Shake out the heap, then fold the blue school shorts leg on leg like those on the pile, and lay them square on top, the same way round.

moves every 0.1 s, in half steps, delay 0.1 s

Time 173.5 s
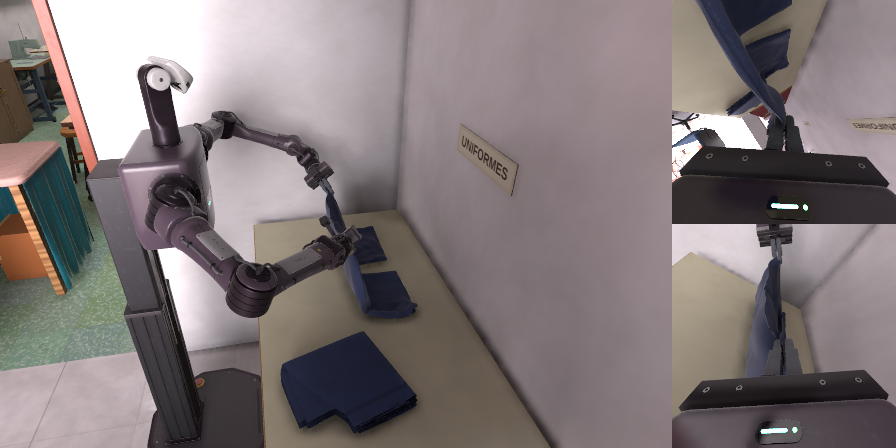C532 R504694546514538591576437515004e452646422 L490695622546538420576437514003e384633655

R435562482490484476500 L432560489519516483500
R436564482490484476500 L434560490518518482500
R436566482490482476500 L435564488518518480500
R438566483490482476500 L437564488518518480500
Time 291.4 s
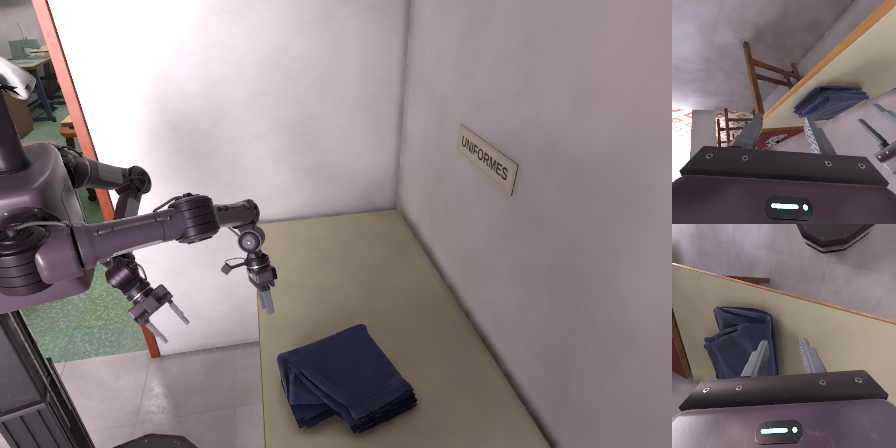C532 R447718486516594470456534583044e421616445 L387717464564569468568468566060e333649562

hold
hold
hold
hold
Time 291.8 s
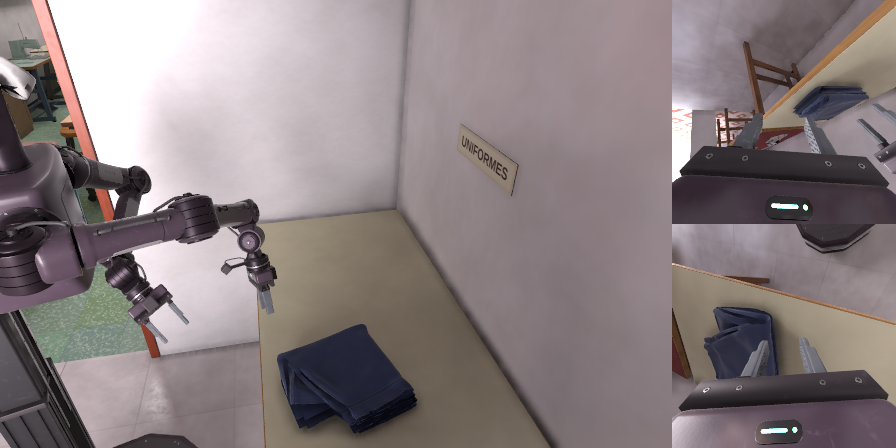C532 R446718486516594470456534583044e421616445 L387717464564569468568468566060e333649562

hold
hold
hold
hold
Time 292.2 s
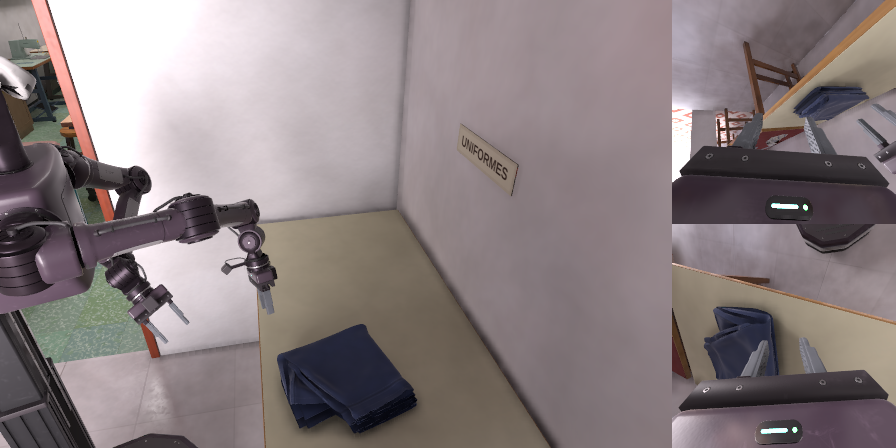C532 R446718486516594470456534583044e421616445 L387717464564569468568468566060e333649562

hold
hold
hold
hold
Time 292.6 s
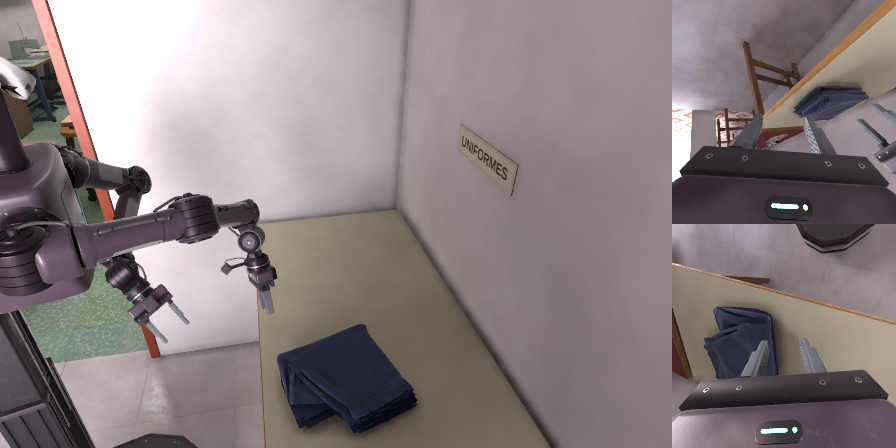C532 R446718486516594470456534583044e421616445 L387717464564569468568468566060e333649562

done
